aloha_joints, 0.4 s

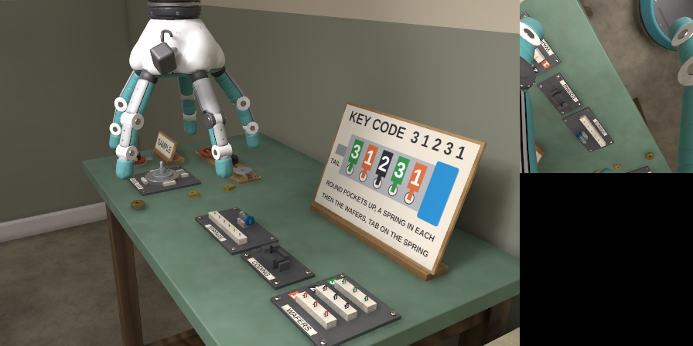R joints 20 23 117 0 39 -110, 495 -157 240, 0 0 -100, 0 100 0, 158, tips 0 -90 147, 85 -28 147, 53 73 147, -53 73 147, -85 -28 147. Torso joints 807. Base. Camera 217 -676 426, 57 74 -36, 80 -61 0
[0.349, 0.410, 2.051, 0.000, 0.681, -1.919, 1.00, 0.000, -0.090, 0.147, 0.085, -0.028, 0.147, 0.053, 0.073, 0.147, -0.053, 0.073, 0.147, -0.085, -0.028, 0.147, 0.807, 0.000, 0.000, 0.000]

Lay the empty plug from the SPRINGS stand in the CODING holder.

[0.348, 0.413, 2.047, -0.001, 0.683, -1.918, 1.00, 0.000, -0.090, 0.147, 0.085, -0.028, 0.147, 0.053, 0.073, 0.147, -0.053, 0.073, 0.147, -0.085, -0.028, 0.147, 0.807, 0.009, -0.004, 0.000]
